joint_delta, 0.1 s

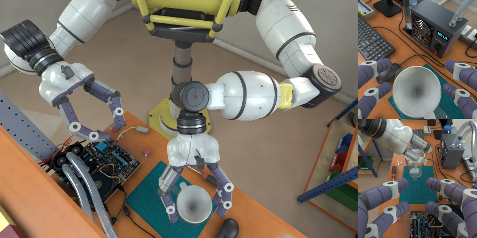R joints 54 34 -29 110 -103 79 -98, 766 -128 296, 38 72 -59, 88 -47 0, 36, tips 29 -31 234, 29 31 234, -29 30 234, -29 -31 235. L joints 80 24 -76 95 -143 94 -11, 924 174 184, 68 19 -71, 27 -96 0, 114, tips 29 71 235, 29 -68 235, -29 -73 235, -29 72 235. Torso joints 544. Camera 1070 128 842, -57 -7 -82, -16 99 3

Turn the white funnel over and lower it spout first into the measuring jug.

R500500500500500500500501t500500500i500500500m500500500r500500500 L500500500500500500500521t500509500i500488500m500492500r500509500
